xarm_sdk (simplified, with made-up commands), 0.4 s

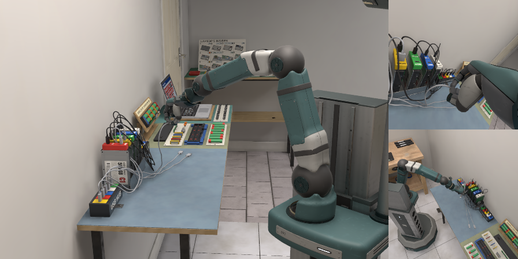R 71 -608 209, 15 -28 -95, -23 -94 24, 0, tips 16 39 106, 19 52 109, 7 45 63. Base. Camera 1144 645 681, -66 -69 -29, -72 70 -2
arm.set_servo_cartesian([71.1, -608.3, 209.0, 165.7, -12.1, -10.7])
arm.set_gripper_position(0)
arm.move_thumb(16.1, 38.5, 106.4)
arm.move_index(19.0, 52.1, 108.9)
arm.move_middle(6.5, 45.3, 63.2)
base.move(0.0, 0.0, 0.0)

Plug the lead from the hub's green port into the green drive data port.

arm.set_servo_cartesian([89.7, -615.0, 223.5, 162.7, -27.7, -18.7])
arm.move_thumb(18.3, 46.0, 102.5)
arm.move_index(20.1, 44.7, 104.2)
arm.move_middle(6.5, 44.8, 63.6)
